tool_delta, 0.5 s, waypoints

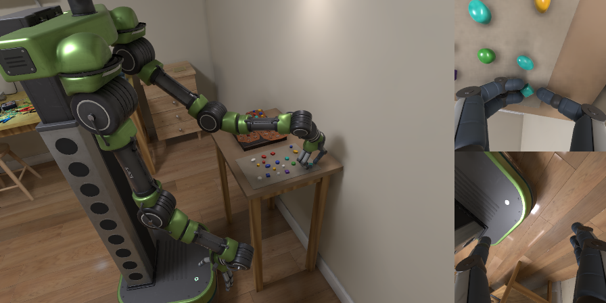R -150 1049 607, -30 95 5, 80 28 -53, 126, tips 0 -75 146, 12 74 147, -12 74 147. L 283 722 873, 1 100 0, 89 -1 45, 18, tips 0 18 129, 12 -17 130, -12 -17 130. Base. Camera 1505, -5 58 81, 100 9 0

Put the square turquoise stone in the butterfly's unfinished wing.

R500500500 L500499503501500500493t500496501i500504500m500505500 B500500500
